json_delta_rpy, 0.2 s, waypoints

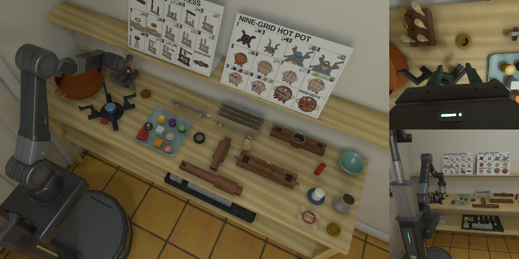R 664 -45 129, 23 2 -97, 3 -100 -1, 56. Base. Camera -99 -805 1336, 48 24 -85, 45 -89 0

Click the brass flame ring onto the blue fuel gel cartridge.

{"arm": {"position": {"x": 14.9, "y": -7.4, "z": -8.8}, "rotation": {"roll": -0.2, "pitch": 0.5, "yaw": -2.0}}, "base": {"forward": 0.0, "left": -0.2, "turn_left": 0.0}}
